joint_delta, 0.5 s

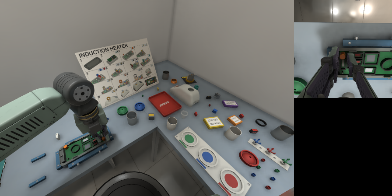R joints -89 103 66 139 63 95 -70, 501 74 49, 0 0 -100, -27 96 0, 17. Torso joints 583. Base. Camera 234 -27 467, 69 -24 -68, -32 -95 0

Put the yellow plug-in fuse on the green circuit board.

R640576485403446501481500 B500500500
